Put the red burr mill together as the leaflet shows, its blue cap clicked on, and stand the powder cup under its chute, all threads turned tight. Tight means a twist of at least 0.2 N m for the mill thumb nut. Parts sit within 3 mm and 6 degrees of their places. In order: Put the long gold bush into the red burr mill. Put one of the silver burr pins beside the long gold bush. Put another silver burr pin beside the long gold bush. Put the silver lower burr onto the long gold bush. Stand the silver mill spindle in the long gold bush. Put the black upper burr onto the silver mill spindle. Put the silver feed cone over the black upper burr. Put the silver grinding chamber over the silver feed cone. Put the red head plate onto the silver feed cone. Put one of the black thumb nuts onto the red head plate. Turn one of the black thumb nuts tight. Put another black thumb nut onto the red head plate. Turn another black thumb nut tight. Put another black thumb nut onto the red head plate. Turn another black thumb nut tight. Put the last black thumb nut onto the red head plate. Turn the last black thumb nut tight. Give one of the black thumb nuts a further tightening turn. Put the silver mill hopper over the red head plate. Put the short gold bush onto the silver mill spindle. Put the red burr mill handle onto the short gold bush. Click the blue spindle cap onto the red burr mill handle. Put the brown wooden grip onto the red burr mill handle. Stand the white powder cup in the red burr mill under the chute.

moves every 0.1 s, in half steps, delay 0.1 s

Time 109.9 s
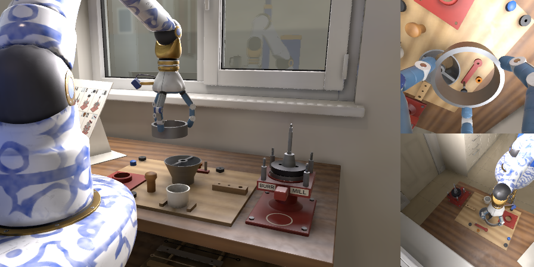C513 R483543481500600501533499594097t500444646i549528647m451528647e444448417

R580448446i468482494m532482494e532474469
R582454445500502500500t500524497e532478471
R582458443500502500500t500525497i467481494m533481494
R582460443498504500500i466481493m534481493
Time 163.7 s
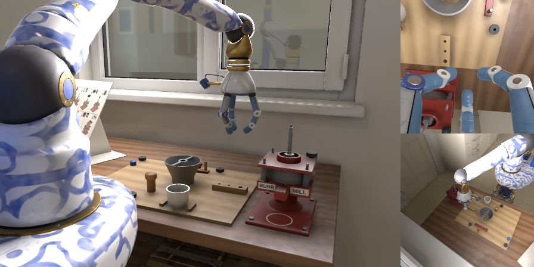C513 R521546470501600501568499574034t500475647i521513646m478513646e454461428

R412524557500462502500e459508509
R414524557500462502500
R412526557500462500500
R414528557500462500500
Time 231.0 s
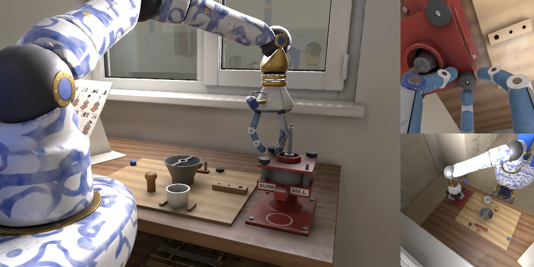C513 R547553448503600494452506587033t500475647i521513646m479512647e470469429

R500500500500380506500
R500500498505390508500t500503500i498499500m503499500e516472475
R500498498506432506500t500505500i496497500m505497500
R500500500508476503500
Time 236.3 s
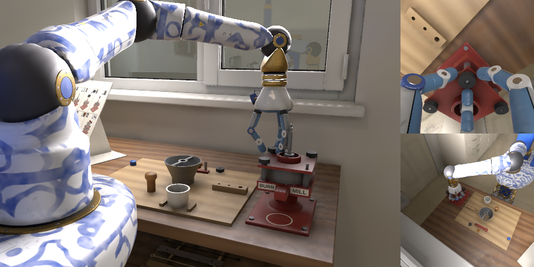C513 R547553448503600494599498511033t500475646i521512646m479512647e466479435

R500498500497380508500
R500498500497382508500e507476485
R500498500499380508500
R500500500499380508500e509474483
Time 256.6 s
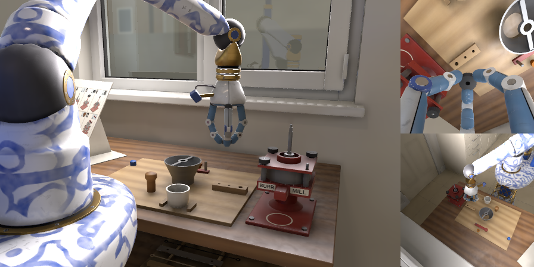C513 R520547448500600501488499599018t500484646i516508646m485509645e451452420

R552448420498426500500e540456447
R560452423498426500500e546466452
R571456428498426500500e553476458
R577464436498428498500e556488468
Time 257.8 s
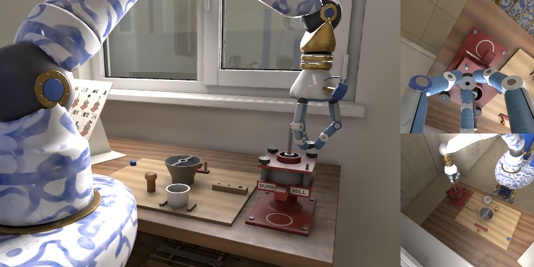C513 R559546417500600500406500534018t500484646i515509645m484508645e485452407

R500526500e503512510
Re498504504
R498500500
hold
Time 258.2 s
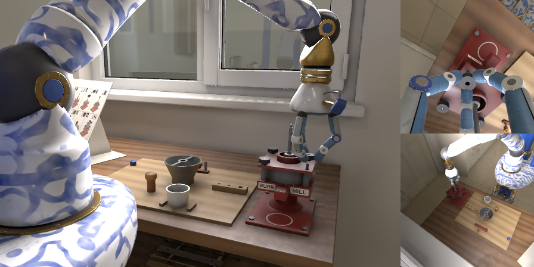C513 R559549417501600500406501534018t500484646i515509645m484508645e485454409

hold
R500504500
R500508500i480489488m520489488
R500510500
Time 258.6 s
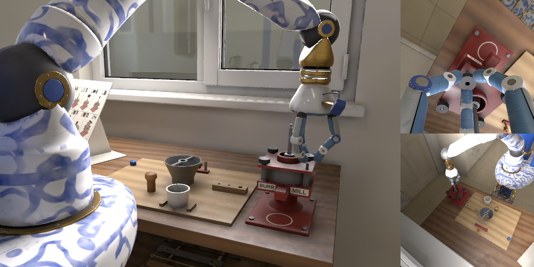C513 R559549417501600500406501534018t500484646i515509645m484508645e485454409

R500510500
R500510500
R498510500
R498510500
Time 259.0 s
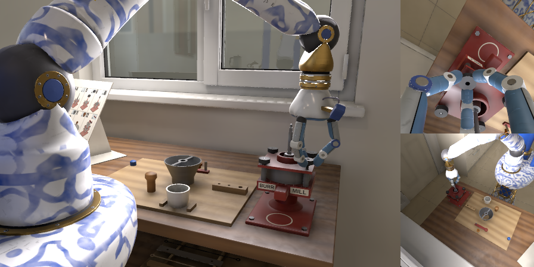C513 R559552418501600500406501534018t500484646i515509645m485509645e486455409

R500508500
R500504500500498500500
hold
R500500500500500500500
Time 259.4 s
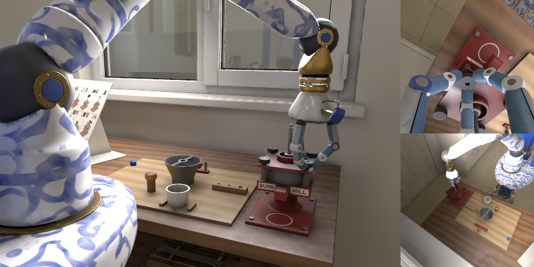C513 R559553418501600500406501534018t500484646i515509645m484509645e486455409

hold
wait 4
R500500500500550500500
R500500500500600500500
R498500500500616500500e488522531
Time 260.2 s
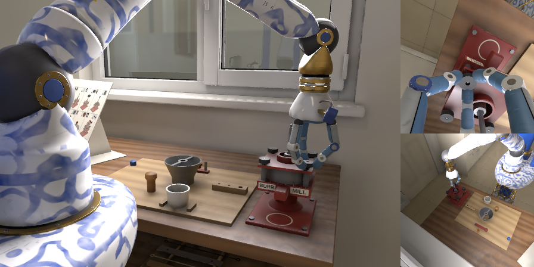C513 R559553418501600500424501565018t500484646i516508645m485509645e485456411

R498500502500620500500t500516491m518487488
R498498502500620500500e488526531
R500498502500620500500
R500498502500620500500e490526529
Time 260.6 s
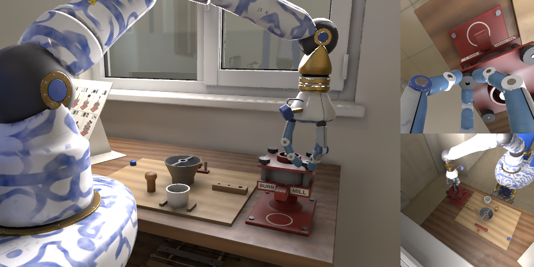C513 R559553418501600500503500600018t500483646i516508645m485509645e482462418

R500498502500618500500
R500500500500620500500e492528527
R500498500502620500500
R500498500500620500500e494530523
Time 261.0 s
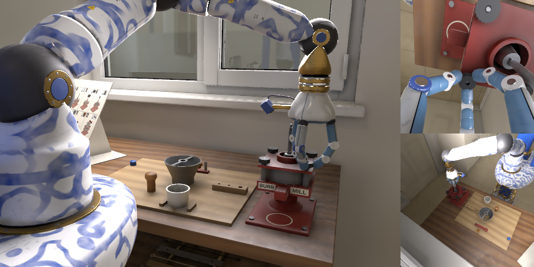C513 R559553418501600500580499561018t500483646i515508645m485508645e481467424

R502498500500620500500
R502498500500620500500e496532520
R500498500500620500500
R500498500500618500500
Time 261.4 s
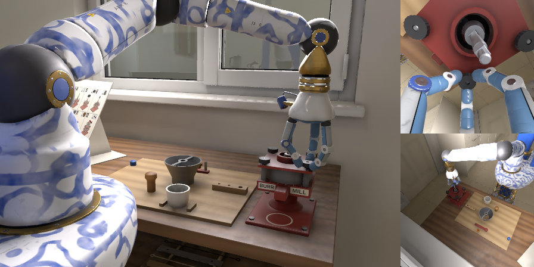C513 R559553418500600500594500465018t500483646i515508645m484508645e479474428

R500498500500620500500e495528516
R500498500500622500500
R500498500500620500500e497530514
R500498500500618500500
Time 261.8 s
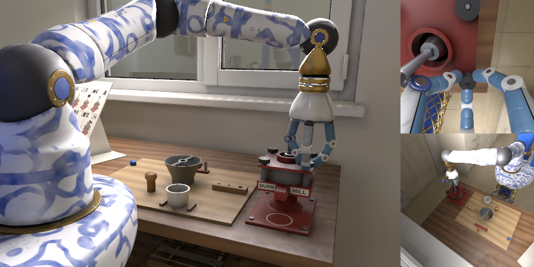C513 R559553418500600501530501405018t500483645i515508645m485509645e479480431

R500498500498618500500
R500498500500618500500e499526510
R500498498500620500500
R500498500500622500500e499524508
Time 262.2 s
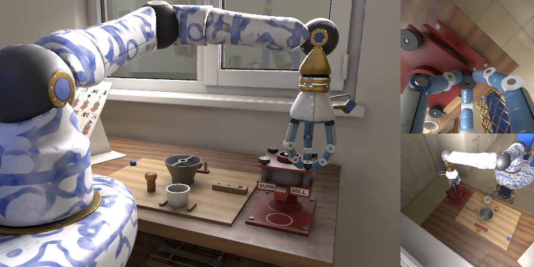C513 R559553418500600501454501411018t500484645i516508645m485509645e479485433

R500498500500620500500t500513494i484493492m514490492
R500498500498620500500t500504499i494497498m505496498e500520506
R498498500500612500500t500499500i501500500m499500500
R500498500504570502500t500499500i501500500m499500500
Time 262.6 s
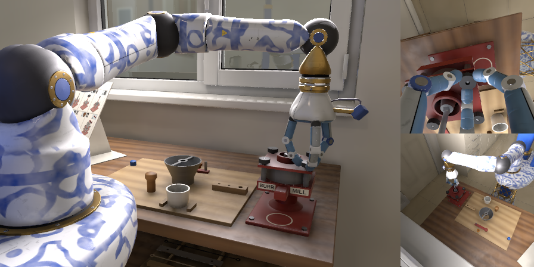C513 R559553418501600501401501484022t500482646i518508646m484509646e479489434

R500498500508516503500t500499499i501501499m498501499e510498495
R500498498508454503500t500498499i501502499
R500500498508406499500t500497499i502502499m497502500e509480489
R500500498508386495500t500497500i502502500
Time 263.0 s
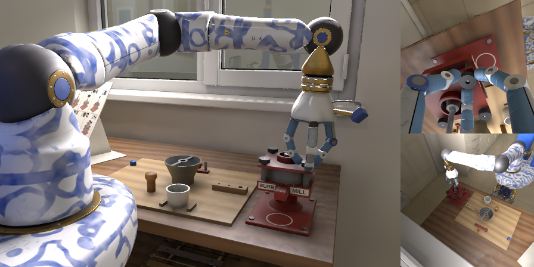C513 R559553418498600506416502446027t500479645i519510645m482511645e481487433

R500498500506384494500e502484494
R500498500503382492500t500498501m498501501
R500500500503384492500t500498501i501501501m498501501
R500500498503384492500t500498501i501501501e501480492
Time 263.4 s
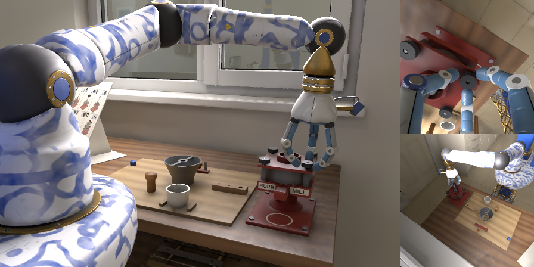C513 R559553418498600507478506403030t500477646i520511646m480512646e481482431

R500498498503384492500
R500500500501382492500t500499500e501482492
R500498500501386492500t500499500
R500500500504384494500e503478488
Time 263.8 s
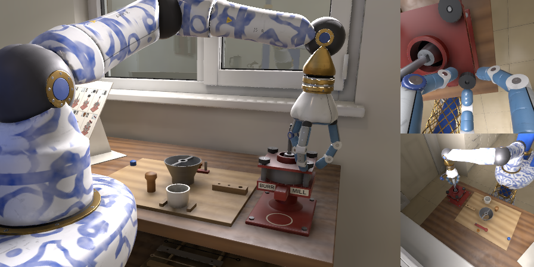C513 R559553418498600507561506421033t500476646i521512647m479512646e481477429

R500498500504384494500
R500500500503382492500e503478488
R500500500503384492500
R500500500503384492500e503476484
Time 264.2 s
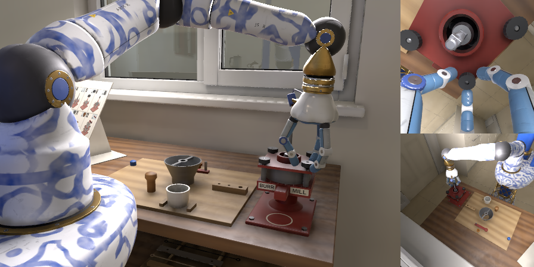C513 R559553418498600507600502496033t500475647i521512647m479512646e482472426

R500498500503384492500
R500498500501384492500e505476482
R500498500502384494500
R500500500504384494500e507478481
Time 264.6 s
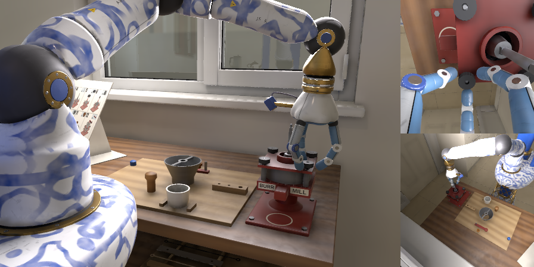C513 R559552418498600507567496574033t500475647i521512647m479512646e483467422

R500500500503382492500
R498500500503382492500
R500498500503382492500e506476475
R500498498503384492500
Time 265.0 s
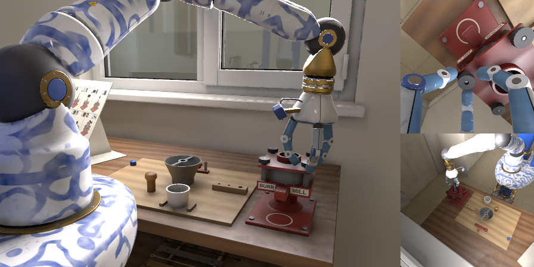C513 R559552418498600507486492599033t500475647i521512647m479512646e484461417

R500500500501382492500
R500498500499384492500e504482480
R500498502495392492500t500503500i497499500m502499500
R498500502493432492500t500505500i495498500m504498500
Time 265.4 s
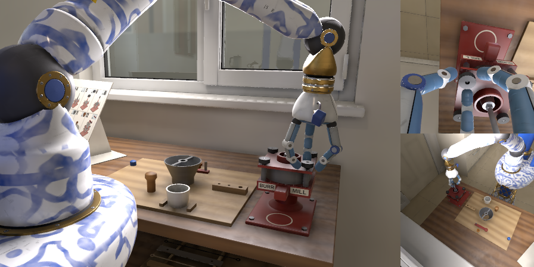C513 R559552418499600504416496554032t500476647i521512647m479512646e486457412

R500502500492476495500t500505500
Rt500505500i496497500m504498500
Rt500502499i498498499m502499499
R500500500500500500500t500507497i490494495m509495496
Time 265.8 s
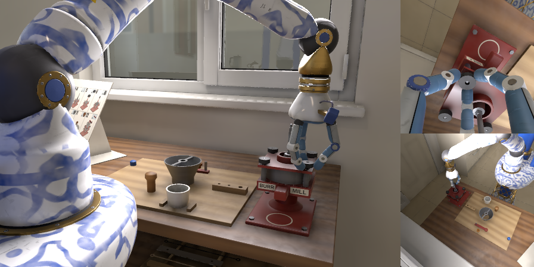C513 R559553418501600501410500545022t500481646i516510647m483510646e485457413

Rt500511495i485491492m514492493
R500498500500508500500i486492493
R500498500500550500500e493512517
R500500500500594500500
R500500500500616500500i486492492m512492493
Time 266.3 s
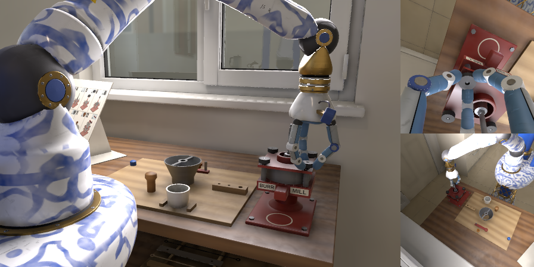C513 R559553418501600501424500565019t500482646i515509646m485509646e483459415

R500498500500620500500t500511495i485492492m513491493e488528531
R500498500500620500500i484491491m514491492
R500500502500620500500i484492491
R500500500500620500500m513492493e492530527
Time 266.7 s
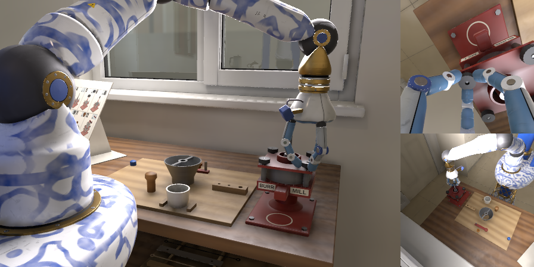C513 R559553418501600500503499600019t500482646i515508646m485509646e481465421

R500498500500620502500i485493492
R500498500500620500500e494530523
R500498500500622500500
R500500500500620500500e496530520
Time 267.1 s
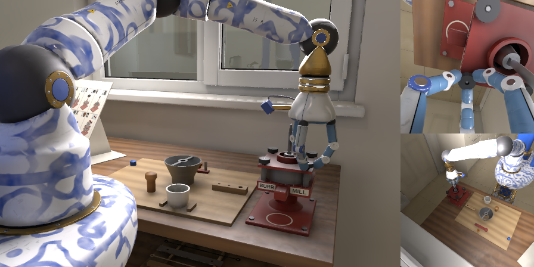C513 R559553418501600500581499559019t500482646i515509646m485509646e480471426

R500500500500618500500
R500498500500622500500i486492493m513492493e495528516
R500498500500620500500t500510495
R500500500500620500500e497530514
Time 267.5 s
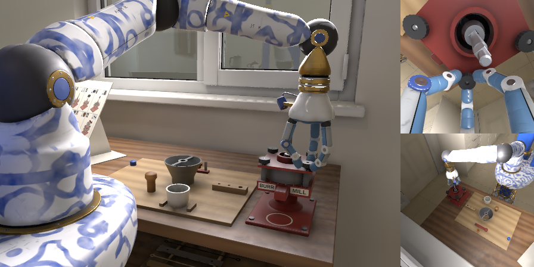C513 R559553418500600500593500464019t500482646i515509646m485509646e479477430

R500500500500620500500
R500498500500620500500e497526512
R500498500500622500500
R500500500500620500500e497524510
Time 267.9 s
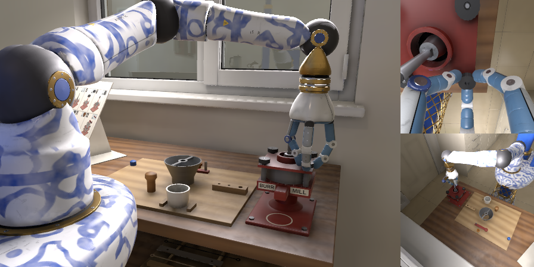C513 R559553418500600500541500409019t500482646i515509646m485509646e479483432

R500500500500620500500
R500500500500620500500e499524508
R500498500500620500500
R500498502500620500500e498522506
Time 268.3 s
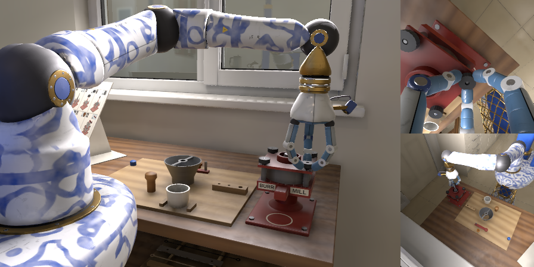C513 R559553418500600500444500417019t500483646i515509646m485509646e479488434

R500500502500620500500t500507497i489494495m510494495
R500500500498618500500t500502499i496498498m503498498e498520506
R500498500500612500500t500499500i500500499m499500500
R500498500504570502500t500499500i501501500
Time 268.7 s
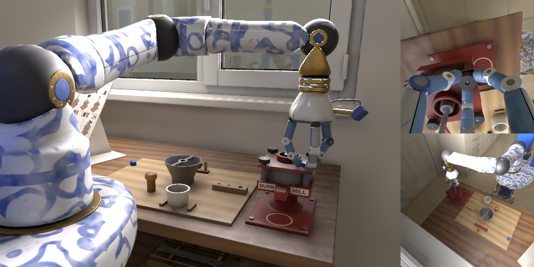C513 R559553418500600500402500480020t500482646i516509647m485510646e479491435

R500498500508518503500t500498500i501501500m498500500e510500495
R500498500508454501500t500498500i501501500m498501500
R500498500508406499500t500496500i502502500m496502500e507482491
R500498498508386495500t500497500i503502499
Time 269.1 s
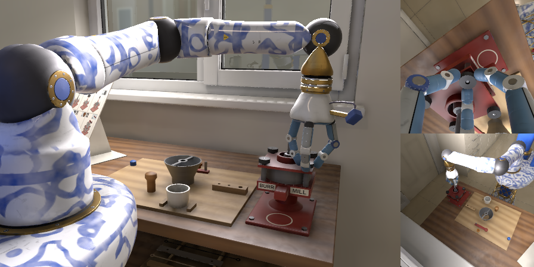C513 R559553418499600505403500476025t500479646i518511647m483510646e480489434

R500500498506380494500i502501499e504484494
R500500500503382492500i502501500
R500500500503384492500t500499500m499501500
R500498498503382492500e500482494
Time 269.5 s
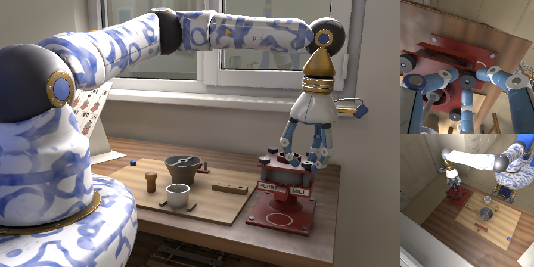C513 R559553418498600507457506410031t500477646i521512646m480512646e481485432

R500500500503380492500
R500500500501382492500t500499500m499500500e502484494
R500500500501380492500
R500498500503382492500e501478490
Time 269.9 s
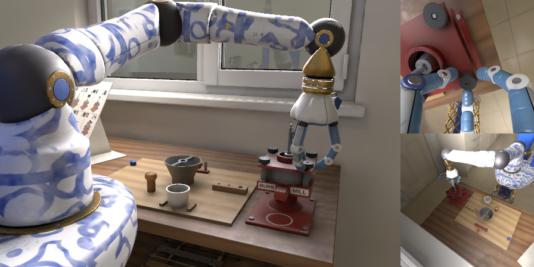C513 R559553418498600507543507410033t500476646i521512647m479512646e481481431

R500498500504382494500
R500500498504382494500e505478488
R500500500503384492500
R500500500503380492500e501478488
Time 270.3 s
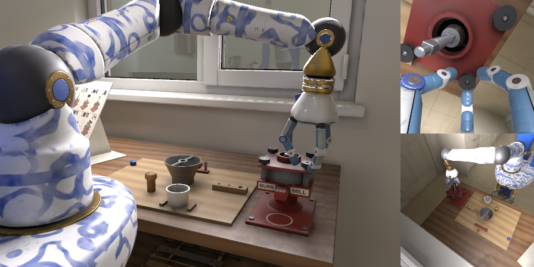C513 R559553418498600507599503487033t500475646i521512647m478512646e481476428

R500498500503380492500
R500498500503382492500e503478486
R500498500501382492500
R498500500501384492500
